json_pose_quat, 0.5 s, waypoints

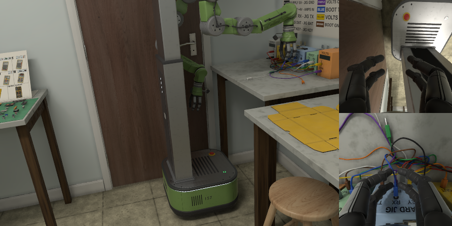R 559 -119 925, 0 0 -100, -1 100 0, 9, tips 18 -13 146, 18 12 147, -18 13 147, -18 -13 147. L 56 192 600, -25 0 -97, 0 -100 0, 50, tips 18 33 146, 18 -33 146, -18 -33 146, -18 33 146. Base. Camera -407 -1714 1305, 14 93 -35, 98 -19 -10
{"right": {"position": [0.559, -0.119, 0.925], "rotation": [0.002, 0.004, -1.000, 0.000], "gripper": 0.009, "thumb": [0.018, -0.013, 0.146], "index": [0.018, 0.012, 0.147], "middle": [-0.018, 0.013, 0.147], "ring": [-0.018, -0.013, 0.147]}, "left": {"position": [0.056, 0.192, 0.600], "rotation": [0.000, -0.992, -0.001, 0.125], "gripper": 0.050, "thumb": [0.018, 0.033, 0.146], "index": [0.018, -0.033, 0.146], "middle": [-0.018, -0.033, 0.146], "ring": [-0.018, 0.033, 0.146]}, "base": [0.000, 0.000, 0.000]}

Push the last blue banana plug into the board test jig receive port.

{"right": {"gripper": 0.000, "thumb": [0.018, -0.005, 0.146], "index": [0.018, 0.005, 0.147], "middle": [-0.018, 0.012, 0.146], "ring": [-0.018, -0.012, 0.146]}, "left": {"index": [0.018, -0.033, 0.147], "middle": [-0.018, -0.033, 0.147], "ring": [-0.018, 0.033, 0.147]}}
